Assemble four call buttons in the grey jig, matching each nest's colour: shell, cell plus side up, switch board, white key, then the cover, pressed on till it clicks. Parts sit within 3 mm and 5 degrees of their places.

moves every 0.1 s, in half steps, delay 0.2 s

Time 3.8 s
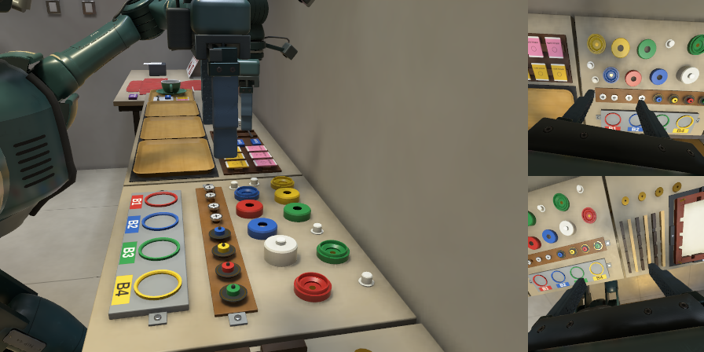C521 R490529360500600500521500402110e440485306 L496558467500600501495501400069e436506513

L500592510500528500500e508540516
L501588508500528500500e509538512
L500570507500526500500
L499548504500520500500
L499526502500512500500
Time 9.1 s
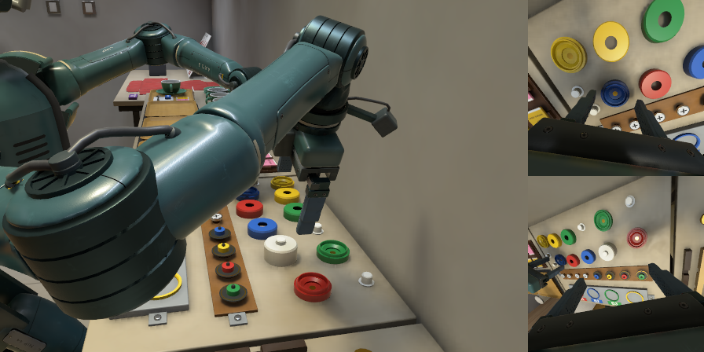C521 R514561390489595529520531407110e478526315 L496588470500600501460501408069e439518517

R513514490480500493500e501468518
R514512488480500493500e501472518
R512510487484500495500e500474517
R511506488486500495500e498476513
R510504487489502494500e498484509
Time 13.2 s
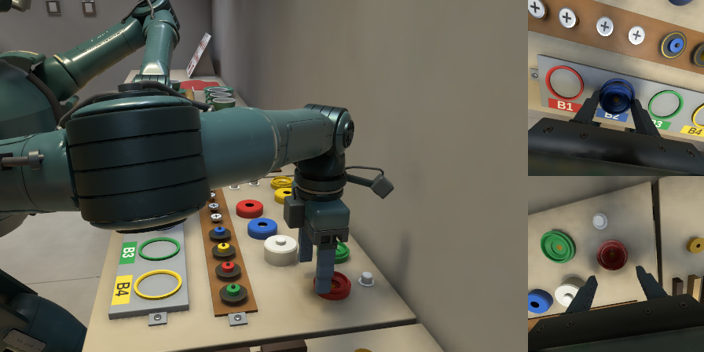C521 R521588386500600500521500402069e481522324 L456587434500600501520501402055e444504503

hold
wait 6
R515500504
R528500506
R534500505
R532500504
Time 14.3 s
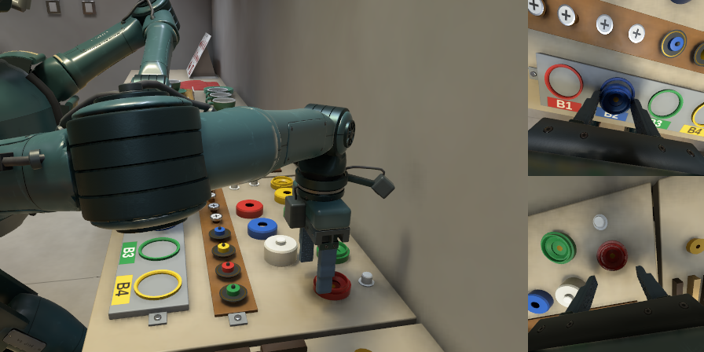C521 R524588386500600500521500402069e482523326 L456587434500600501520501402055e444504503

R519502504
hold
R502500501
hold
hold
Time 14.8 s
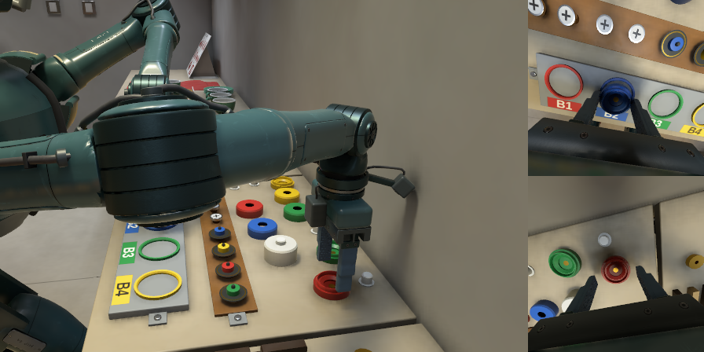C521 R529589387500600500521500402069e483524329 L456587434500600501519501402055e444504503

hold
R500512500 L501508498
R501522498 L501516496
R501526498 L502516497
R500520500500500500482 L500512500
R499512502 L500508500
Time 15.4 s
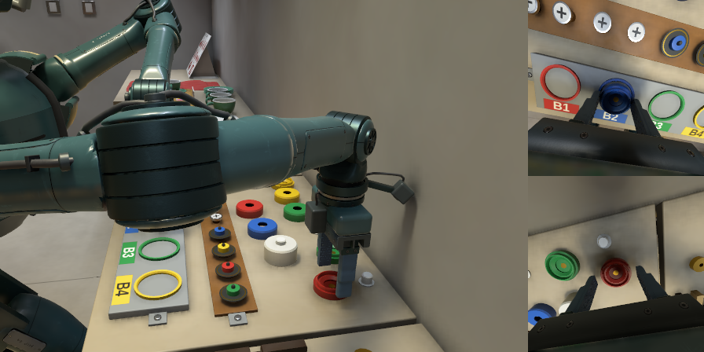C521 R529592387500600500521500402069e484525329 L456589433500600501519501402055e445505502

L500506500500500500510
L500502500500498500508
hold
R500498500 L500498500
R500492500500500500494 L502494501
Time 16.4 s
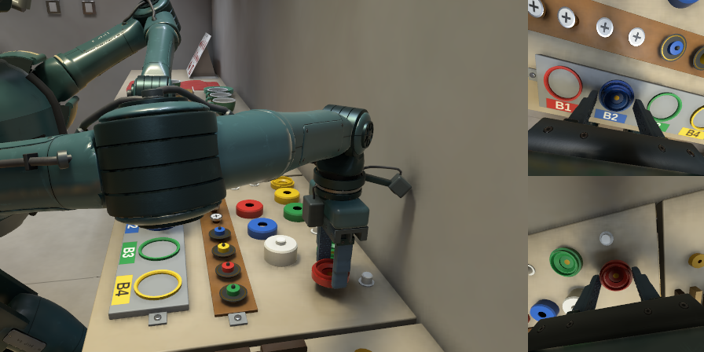C521 R526586390500600500521500402055e483523329 L459586436500600501523501403069e443505504

R426472565e498468529 L572496561501480496500e479510532
R424482568 L574498565502480497500e484512528
R423490570 L575500566504478495500e489514522
R424496568 L575502564504478495500e495516516
R423498570 L575504564501480496500e499514512
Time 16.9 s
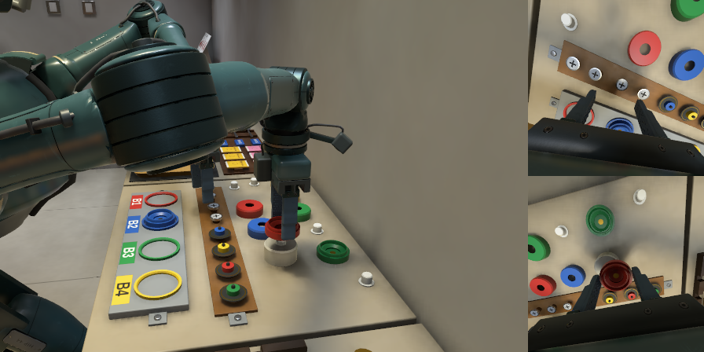C521 R507579407500600500521499402055e483515337 L478585453503600503541501409069e438507512

R423500570 L575506564501480496500
R424504568 L575504564502480494500
R423508570 L575506564504478495500
R423508570 L573506562504480495500
R423510570 L573508562502484497500
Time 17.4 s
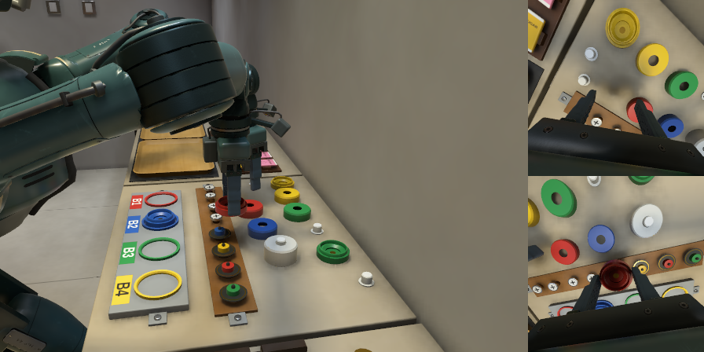C521 R485579427500600499521499402055e483512353 L499586471506600506559501419069e439512514

R423512570 L568508559501488496500
R424514568e481496578 L555508546e517512488
R424514568e476496579 L539506534
R426516565 L521502518
R428518563
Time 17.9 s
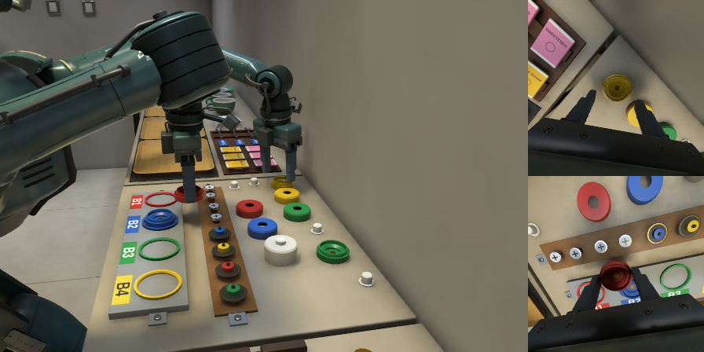C521 R466582444500600499521499402055e481511370 L514588485507599507566500425069e443516512

R442518551
R460514537
R481508518
R495502504
hold
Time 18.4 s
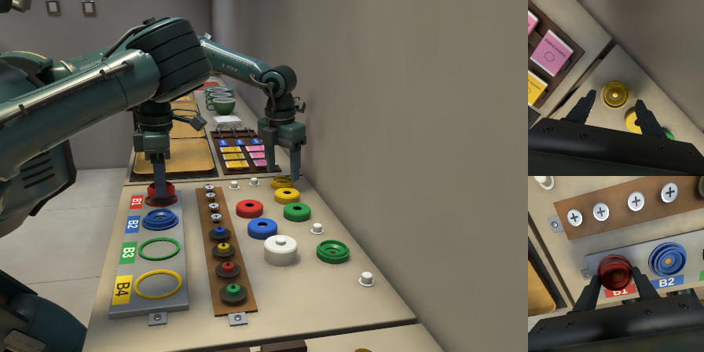C521 R450587458500600500521499402055e473513389 L516589486508599507566500425069e444517511

hold
hold
R500508500
R503518500
R503518500
R500514500
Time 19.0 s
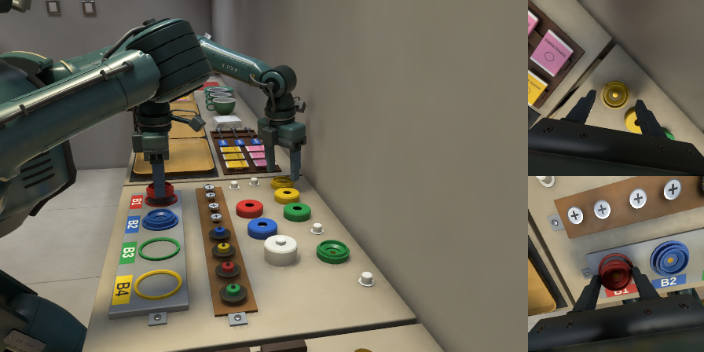C521 R450588457500600500521500402055e474514389 L516589486508599507566500425069e444517511

R498508499
R500504500500500500510
R500502500500500500508
hold
R500498500
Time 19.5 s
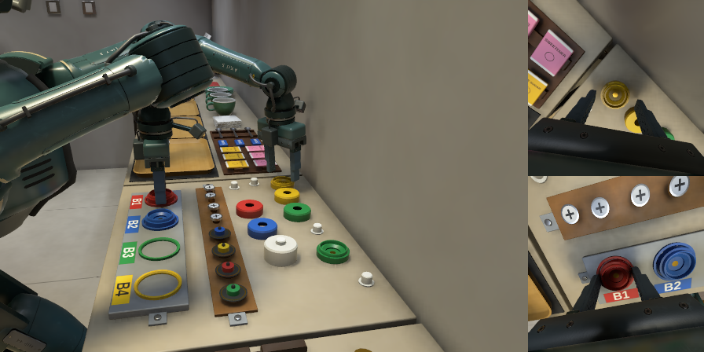C521 R450591457500600500521500402064e474515389 L516589486508599507566500425069e444517511

R500494500 L500502500
R501482498 L500512500
R505470496500500500506 L499524502
R526466485 L499526502
R550464473 L500520500500500500482
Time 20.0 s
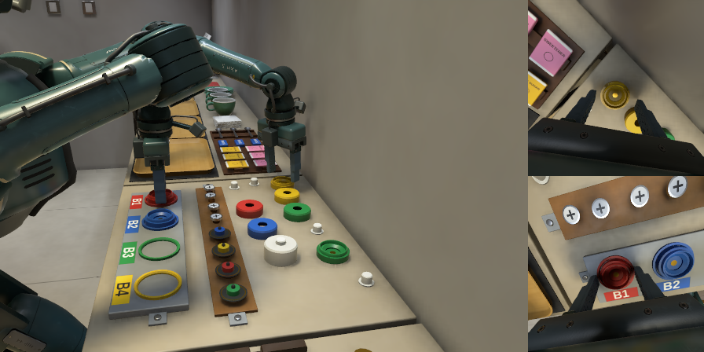C521 R450588457500600500521500402063e474513388 L516591486508599507566500425069e444519512

R569468462 L501510498
R579472454e520488440 L501504498500498500500
R583478452498500499500 L500500500
R583480452 L500500500500500500500
R586484452 L500498500500502500494
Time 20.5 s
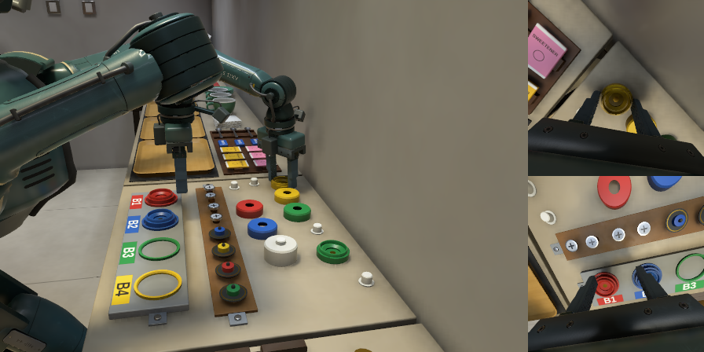C521 R467579448500600500521500402069e479510374 L516594486508599508567500425055e445520512

R586488452501500498500 L498494499
R583492452 L495478494
R584494451500500497500 L490462483
R586496452 L480458457500506500500
R586498452e506506469 L466462432502510501500
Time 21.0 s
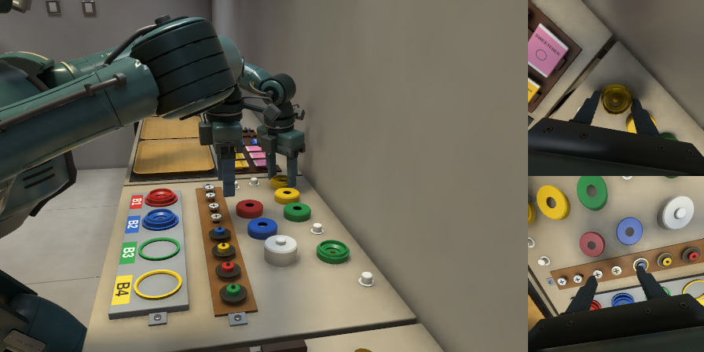C521 R491576435501600500521500402069e483513359 L515591485508599507566500425055e444518512

R586504452 L458470413502512501500
R583508452 L454480408499514502500
R584514451500500497500 L452490404499516502500e508474473
R583522452 L450494403500514500500
R578532456 L452496401500514500500
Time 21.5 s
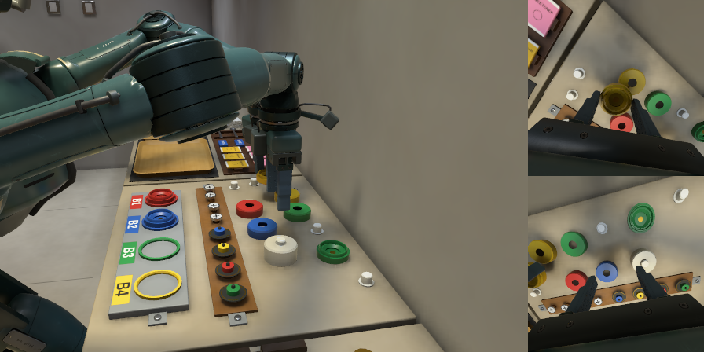C521 R514577421502600500521500402069e485517351 L505583464508599507557501418055e444510507

R569542462 L452498404499514502500
R549544474 L452500404499514502500
R529538484 L452502404500514500500
R513522492 L452504404500514500500e520484437
L452506404500514500500
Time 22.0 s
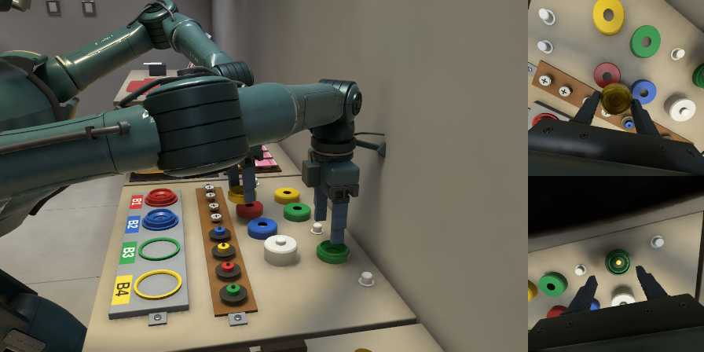C521 R532587411502600500521500402069e487525351 L492582437509599506546501411055e450506494

L450506403500514500500
L452506404497514500500
L452508404499514502500
L452510404500514500500
L455512406500514500500e507502418
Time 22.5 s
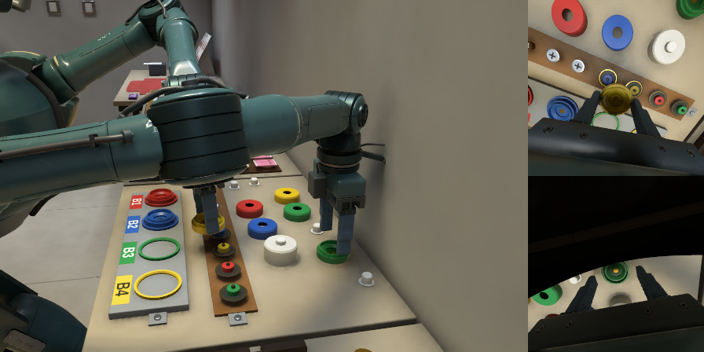C521 R533588411503600500521499402069e487526351 L480583412510599505535501406055e454504478

L456510412497514500500e502502421
L464508428497512500500
L476506449500510500500
L488504473
L494502491
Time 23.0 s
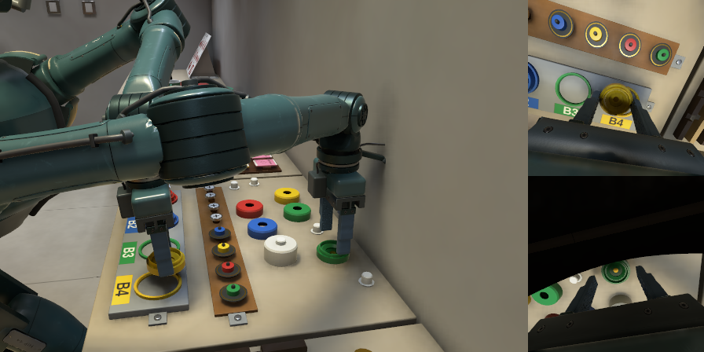C521 R533588411503600500521499402069e487526351 L467586387510599503521501402055e456505454

L500500500
hold
hold
hold
L500510500
L503518500
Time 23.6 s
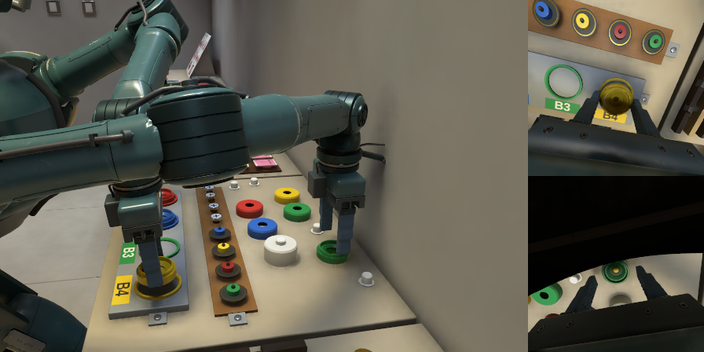C521 R533588411503600500521500402069e487526351 L466587384510599503520501402055e456506453

L501518498
R500502500 L500514500
R500514500 L502508501
R500524500 L502504501500500500510
R500526500 L500502500500500500508
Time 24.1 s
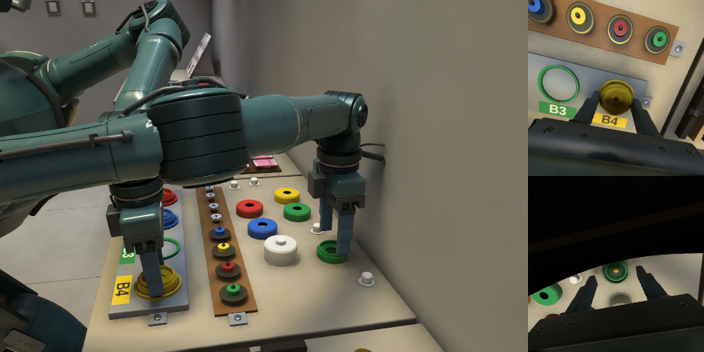C521 R533590411503600500521500402069e488526351 L466591384510599503520501402055e457507453

R500520500500502500481
R500512500500500500500 L500498500
L500494500
L500482503
L502474511500498500472
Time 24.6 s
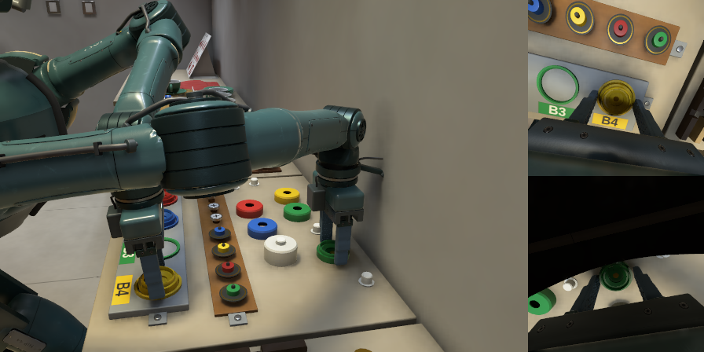C521 R533594411503600500521500402056e488528351 L466591384510599503520501402063e457508453

R500496500 L504478535500492500500
R500492500500502500494 L506486562499486502500
R499478502 L508492583498484503500
R494460501 L508496593498482503500
R480442500 L509498594499482504500e484488588
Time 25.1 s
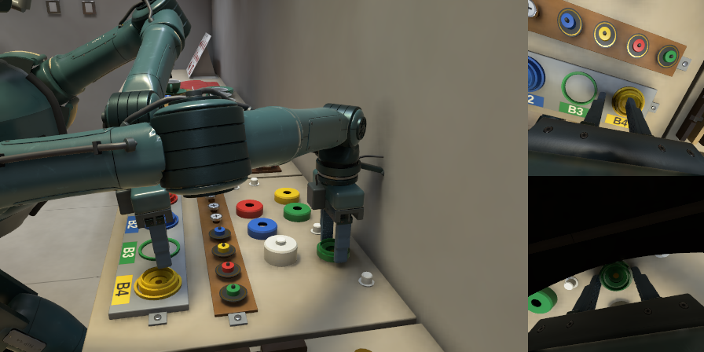C521 R533592411503600500520500402055e488527351 L467585397509600503528500404035e456504466

R461432498 L511498596500482503500e478490586
R437442498e485454466 L511500596500482503500e474496585
R418458499e484458461 L508502596499482504500e471500586
R408476496e484466461 L508502596498482503500
R402492497 L511504596499482502500
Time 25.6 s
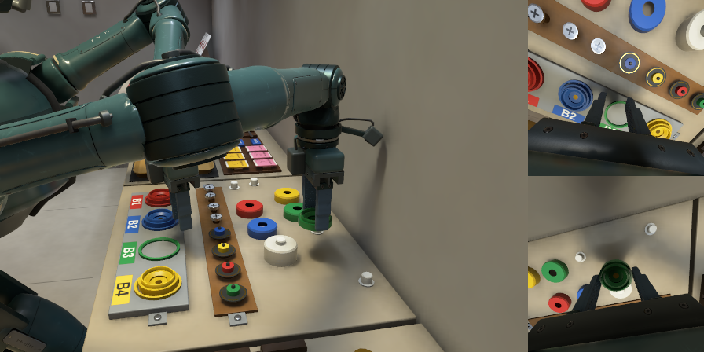C521 R520577411503600500520499402055e485517343 L470585424505600502545500411035e450502491

R402506497 L511504596500482503500
R402512497 L511504596500482503500
R401516498 L511504596500482503500e451510566
R401520498 L511506596499482502500
R404524498 L509506594498482503500
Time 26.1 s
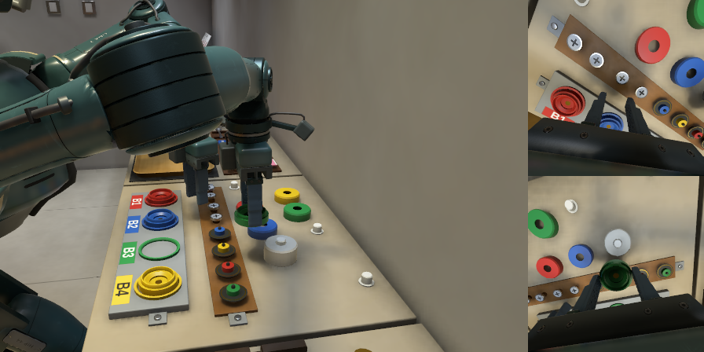C521 R493578410503600500520499402055e482512336 L473586451502600502560500420035e437506512

R406528499e498490506 L508508589499482504500
R407528498e498488513 L507508570500484503500
R412528497e500492520 L504506551502486501500
R430522497 L502504527
R448514499 L502500507500498500500
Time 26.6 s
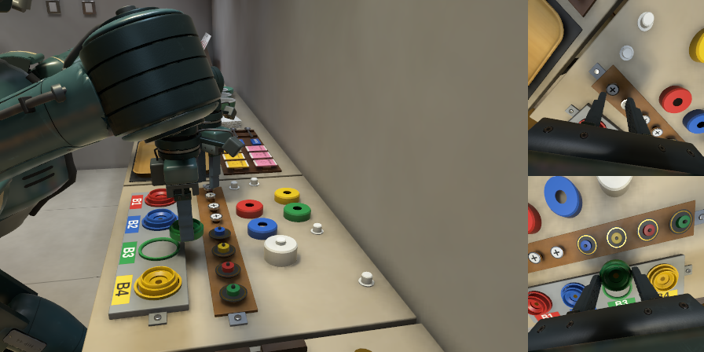C521 R467585409503600500520499402055e481510338 L474588472500600500572501430035e425511525

R473506500
L500500500
R500500500
hold
hold
R502510501 L500508500
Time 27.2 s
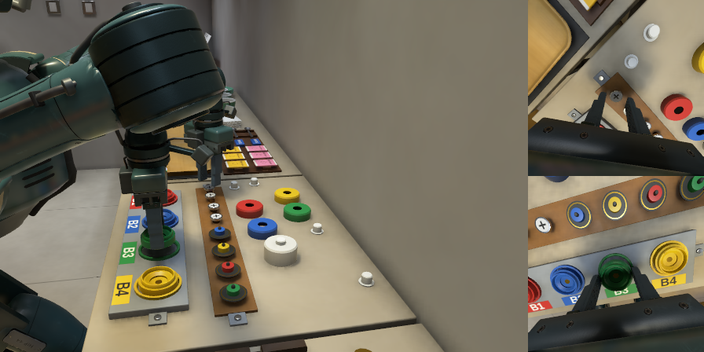C521 R460587408503600500520499402055e481509340 L475588473500600500572501431035e425512525

R502518501 L502516501
R499516502 L502518501
R500512500 L500514500500500500484
R500508500
R500506500500500500510
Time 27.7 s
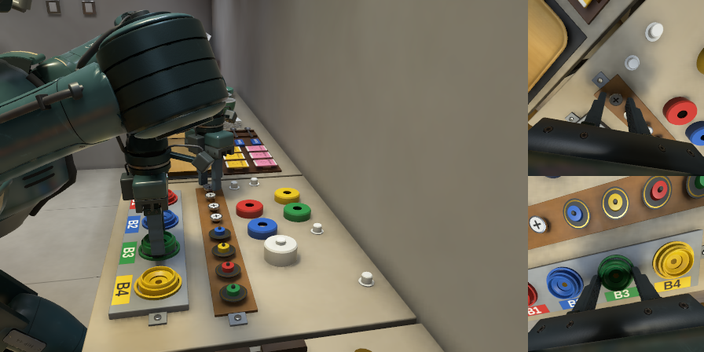C521 R460590409503600500520499402055e482511341 L475592474500600500572501431030e426513525

R500502500500498500508
hold
R500498500 L500498500500500500494
R500494500 L498494499
R500482500 L492482494
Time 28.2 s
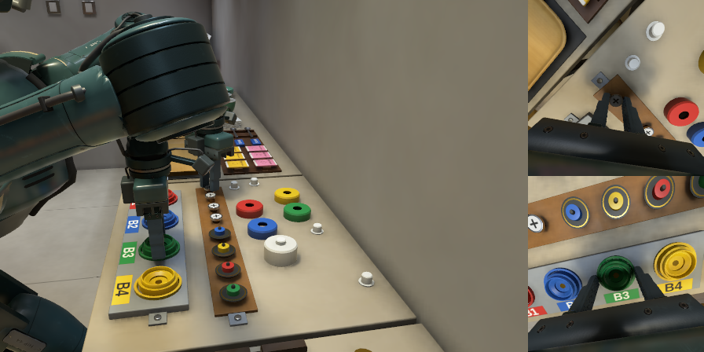C521 R460591409503600500521499402063e482511342 L475592473500600500572501431023e426513525

R505472496500500500467 L483470490500502500500
R528472486 L472472484500514500500e486480499
R552478474 L467480478500526500500e488484499
R572488464499500502500 L464488475500530500500
R580498460499500504500e491516446 L461492476500532500500
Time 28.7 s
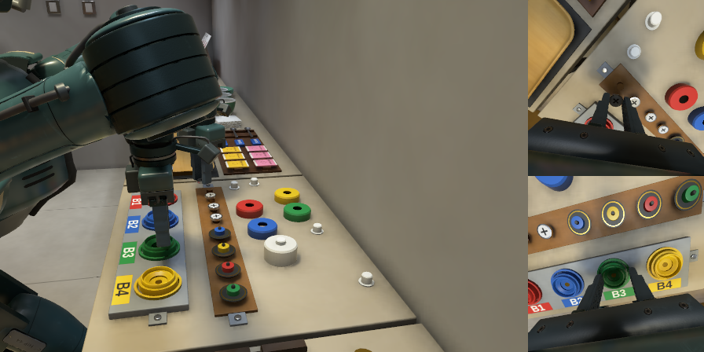C521 R466585406503600500521500402036e481510335 L469586470500600501565500424023e423510525

R581504458 L461494476500532500500
R577508460499502502500 L459496474500532503500
R563510470 L461498476500532503500
R547508478499500502500 L461502476500532500500
R524504488 L459502474500530500500
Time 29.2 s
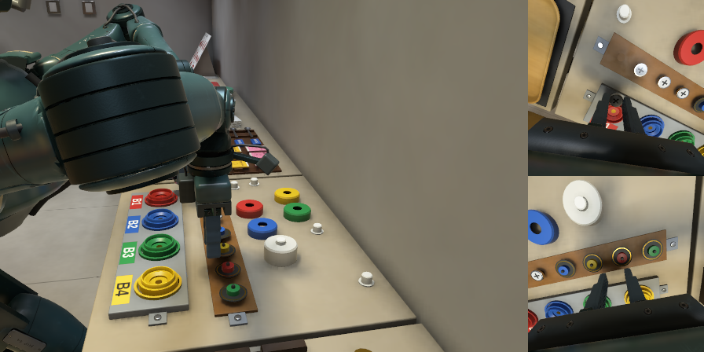C521 R487586395500600500520500402030e479516322 L458584463500600501539501408023e422509525

L462504477500528500500
L478504486500518500500
hold
L500500500499500502500
R500500500
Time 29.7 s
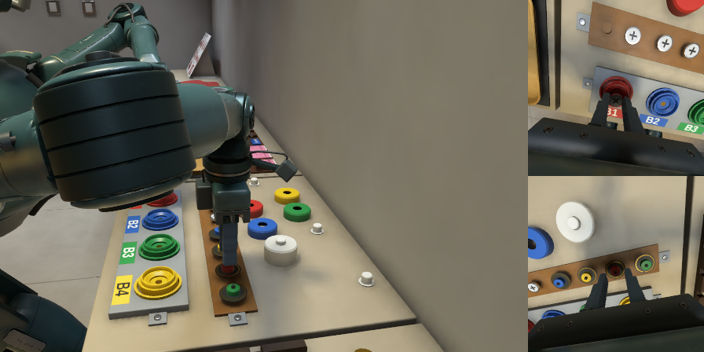C521 R490586394499600499521500402030e479517321 L451585458500600501520501402023e424508524

hold
hold
R500512500 L501506498e502496497
R499522502 L501512498e505498496
R499522502 L503514500e507504498
R500516500500500500483 L500512500e504502498
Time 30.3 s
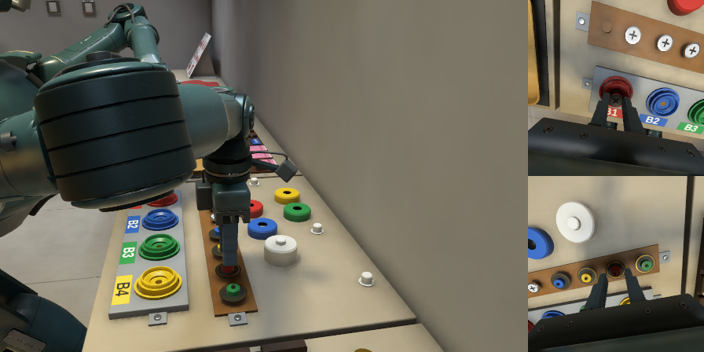C521 R490588394499600499521499402030e479518322 L451586458500600500520501402023e424508524

R500510500
L500502500500500500510
L500502500500500500506
L500500500
R500496500 L500498500
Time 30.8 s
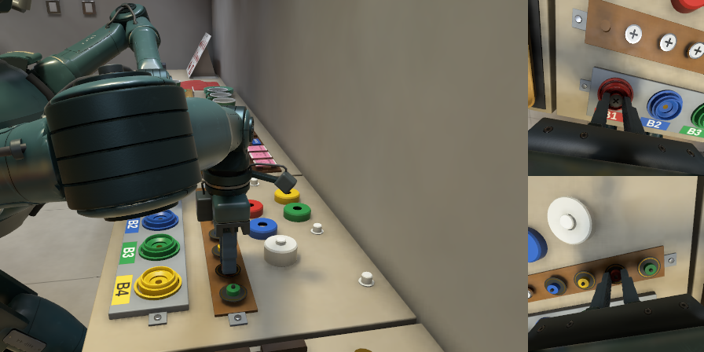C521 R490591394499600499521499402018e480519322 L451588458500600501520501402031e425509524

R499492502500500500494 L502494501
R496482509 L508488506
R490470520 L519484512
R476468542e506472539 L538486523
R462472567 L556492535
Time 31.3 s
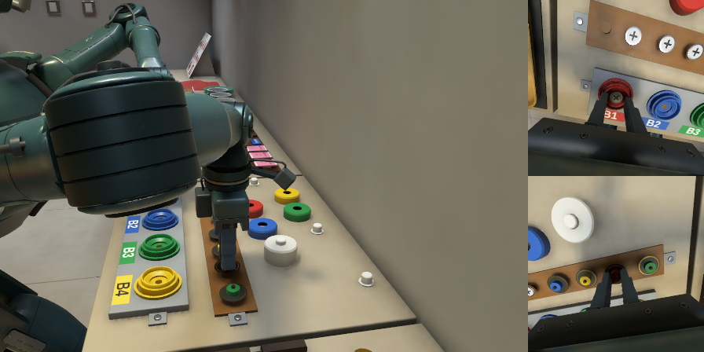C521 R489588395499600499521499402018e480517324 L452586459500600501520501402029e423508524

R454480581 L568498543
R450486587 L577502550
R448492589 L580504550e509514502
R450494590e500486593 L582506551498500499500e512508497
R450496587e496488592 L580506550
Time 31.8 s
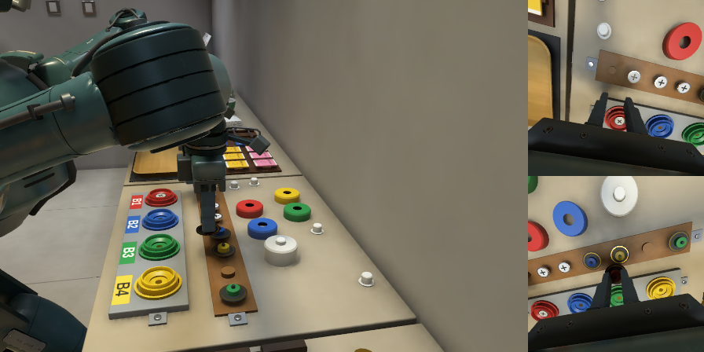C521 R477582415499600499521499402018e483511345 L470585470499600501520501402029e424513526

R450498587e492492591 L580508550
R450500587 L578512549
R451502588 L574512545
R452504587 L560510537
R454504581 L542510527
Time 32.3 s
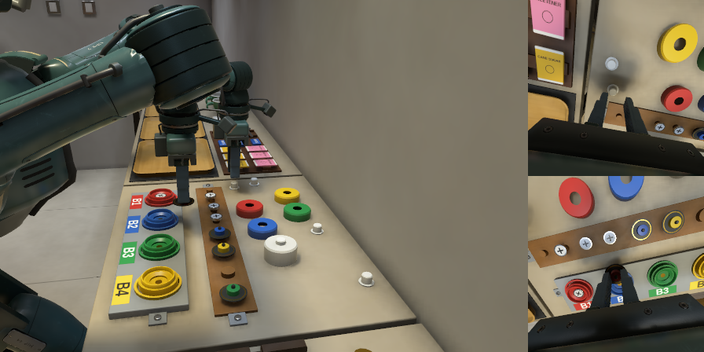C521 R463581440499600499521499402018e480510372 L492587484499600500520500402029e431516523

R461504566 L522506514
R472504547
R486502525
hold
hold
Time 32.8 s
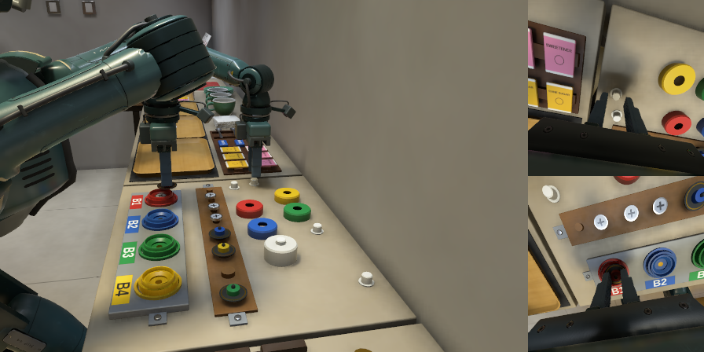C521 R453582458499600499521499402018e474512388 L499589489499600500520500402029e434518522

hold
hold
R488512496
R479522494
R485524496
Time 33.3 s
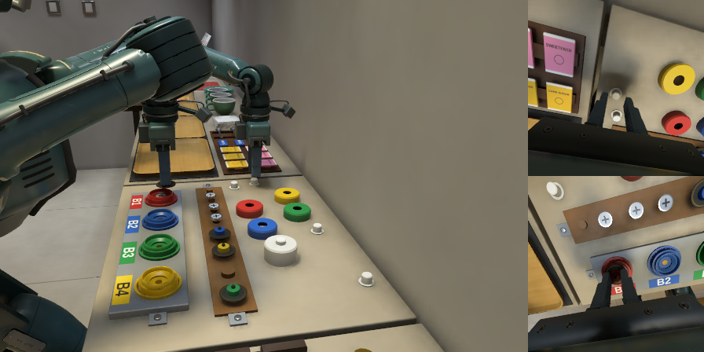C521 R453582458499600499521499402018e474513388 L499589489500600500520500402029e434518522

R497520498e499504504
R501512498e499498502
R500506500500500500510
R500502500500500500504
hold
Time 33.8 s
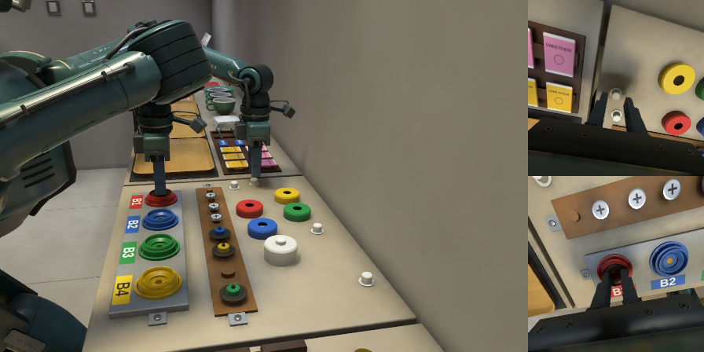C521 R450587457499600499521499402018e474513389 L499589489500600500520500402029e434518522

R500498500
R500494500
R503484500
R508476499500500500513
R529478492
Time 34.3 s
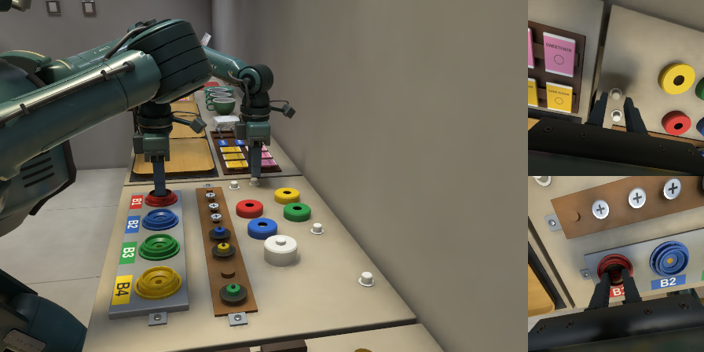C521 R450587457499600499521499402022e474513388 L499589489500600500520500402029e434518522

R552486484
R568498479
R575506476
R578514476
R573520480
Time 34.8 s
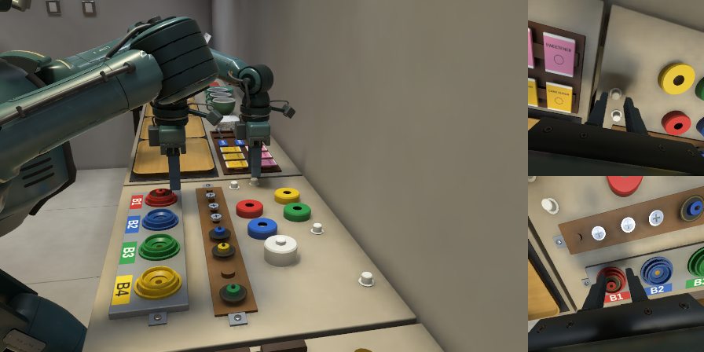C521 R463583453499600499521499402035e478514381 L499589489500600500520500402029e434518522

R558522483
R540520487
R519510494501500498500
R506502499
R500500500
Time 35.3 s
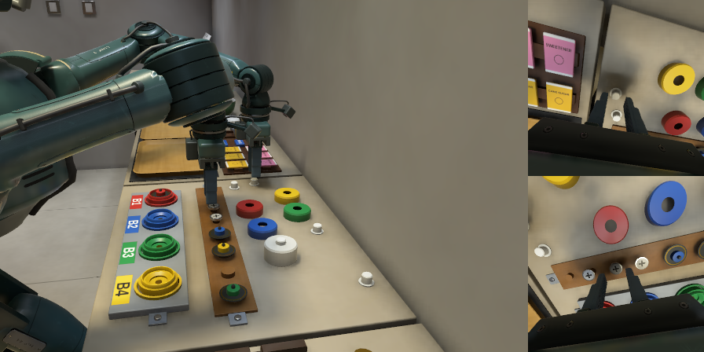C521 R478588449499600499521499402035e481518376 L499589489500600500520500402029e434518522

hold
hold
R499508502 L500510500
R499514502 L500520500
R502516501 L500524500
R502514501500500500484 L500520500500500500483
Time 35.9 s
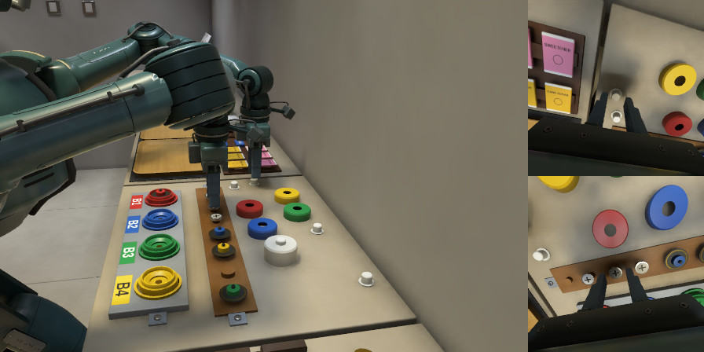C521 R478590449499600500521500402035e482519376 L499591489499600500520500402029e434519522

R500510500 L500512500
hold
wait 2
R500498500500500500495 L500498500500500500496
R498494499 L500494500
R497480490e497482490 L494480498
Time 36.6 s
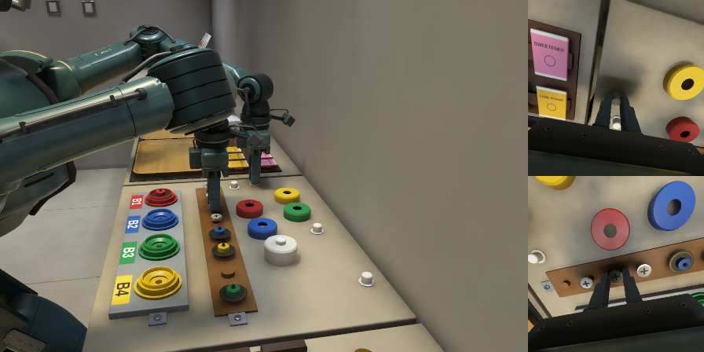C521 R479592449499600500521500402023e482520376 L499594489499600500520500402015e434520522

R494468475 L484466491
R490466447 L465460476e478474506
R483474420 L445462464e470470510
R479482404 L428470456e468476513
R478488399 L422478451e469482512
